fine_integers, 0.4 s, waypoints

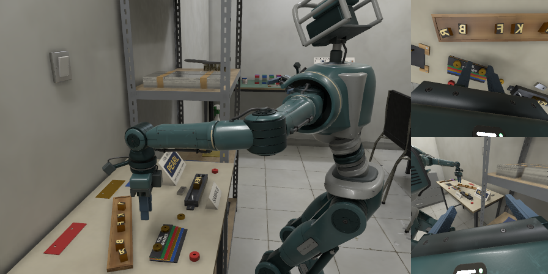R 331 -311 286, 30 95 -7, 93 -28 26, 110. L 336 614 87, 1 -1 -100, 54 -84 1, 32. Base. Camera -199 1143 534, 52 -79 -31, -84 -55 -1
33081,-31110,28591,-13862,-13210,-15668,11000,33617,61399,8736,30067,8741,143,3223,0,0,0

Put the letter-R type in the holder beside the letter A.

33092,-31099,28591,-13864,-13213,-15665,11000,32349,71340,6819,26975,15860,192,3223,-1,3,0
